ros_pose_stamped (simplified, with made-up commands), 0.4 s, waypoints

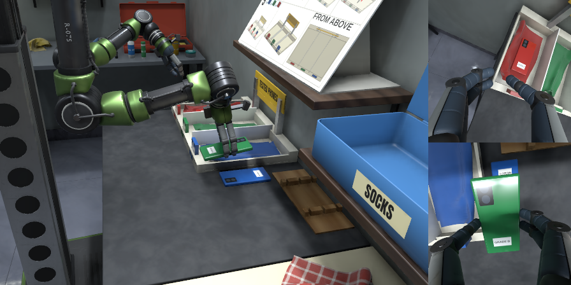R 443 -207 108, 18 -3 -98, -11 -99 1, 64, tips 0 -40 145, 12 41 147, -12 41 146. L 444 330 164, 49 -5 -87, 20 -96 17, 21, tips 0 20 145, 12 -18 146, -12 -18 146. Base. Camera 72 -1087 625, 31 82 -47, 94 -34 3
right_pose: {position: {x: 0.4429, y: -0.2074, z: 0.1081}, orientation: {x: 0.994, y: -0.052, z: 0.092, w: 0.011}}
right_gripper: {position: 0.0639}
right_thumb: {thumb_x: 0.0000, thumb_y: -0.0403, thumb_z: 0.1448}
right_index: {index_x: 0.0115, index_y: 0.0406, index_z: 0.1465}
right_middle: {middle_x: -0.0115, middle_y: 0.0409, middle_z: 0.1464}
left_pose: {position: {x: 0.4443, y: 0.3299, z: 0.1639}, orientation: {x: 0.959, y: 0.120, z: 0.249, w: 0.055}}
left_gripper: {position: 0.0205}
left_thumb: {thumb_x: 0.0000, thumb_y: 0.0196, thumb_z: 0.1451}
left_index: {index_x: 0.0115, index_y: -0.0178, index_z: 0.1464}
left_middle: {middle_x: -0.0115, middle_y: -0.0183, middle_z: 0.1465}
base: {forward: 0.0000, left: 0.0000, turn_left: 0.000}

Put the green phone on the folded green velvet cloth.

right_pose: {position: {x: 0.4706, y: -0.0385, z: 0.1098}, orientation: {x: 0.994, y: -0.052, z: 0.091, w: 0.007}}
right_gripper: {position: 0.0491}
right_thumb: {thumb_x: 0.0000, thumb_y: -0.0174, thumb_z: 0.1401}
right_index: {index_x: 0.0115, index_y: 0.0197, index_z: 0.1435}
right_middle: {middle_x: -0.0115, middle_y: 0.0200, middle_z: 0.1433}
left_pose: {position: {x: 0.4443, y: 0.3300, z: 0.1639}, orientation: {x: 0.959, y: 0.120, z: 0.249, w: 0.056}}
left_gripper: {position: 0.0212}
left_thumb: {thumb_x: 0.0000, thumb_y: 0.0198, thumb_z: 0.1452}
left_index: {index_x: 0.0115, index_y: -0.0178, index_z: 0.1465}
left_middle: {middle_x: -0.0115, middle_y: -0.0187, middle_z: 0.1468}
